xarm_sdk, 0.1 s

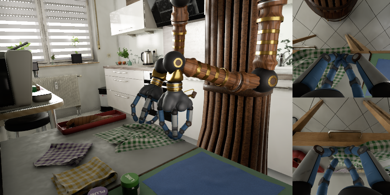R 493 -116 788, 51 -1 -86, 61 71 35, 37, tips 0 -29 179, 28 -1 179, 0 28 178, -28 0 179. L 485 98 779, 0 0 -100, -70 72 0, 5, tips 0 12 179, 12 0 179, 0 -13 179, -12 0 179. Base. Camera 1007 630 1100, -58 -79 -22, -80 60 -5
right.set_servo_cartesian([493.2, -115.6, 788.1, 158.0, 21.5, 131.3])
right.set_gripper_position(160)
right.move_thumb(0.0, -28.8, 178.9)
right.move_index(28.5, -0.7, 179.2)
right.move_middle(0.1, 27.6, 178.5)
right.move_ring(-27.8, -0.1, 178.8)
left.set_servo_cartesian([484.5, 97.8, 779.0, -179.7, -0.1, -135.9])
left.set_gripper_position(21)
left.move_thumb(0.0, 11.7, 179.2)
left.move_index(12.1, -0.5, 179.3)
left.move_middle(0.2, -12.6, 179.3)
left.move_ring(-11.9, -0.1, 179.2)
base.move(0.0, 0.0, 0.0)

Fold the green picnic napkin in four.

right.set_servo_cartesian([490.3, -111.3, 779.7, 157.7, 21.0, 130.7])
right.set_gripper_position(216)
right.move_thumb(0.0, -41.8, 184.2)
right.move_index(36.1, -2.0, 181.7)
right.move_middle(0.1, 27.7, 178.4)
right.move_ring(-27.9, -0.1, 178.7)
left.set_servo_cartesian([484.2, 101.5, 777.5, -180.4, 0.1, -135.4])
left.set_gripper_position(10)
left.move_thumb(0.0, 11.1, 179.0)
left.move_index(10.4, -0.3, 179.1)
left.move_middle(-0.1, -11.1, 178.8)
left.move_ring(-9.7, 0.5, 178.0)
base.move(-0.1, 0.0, 0.0)
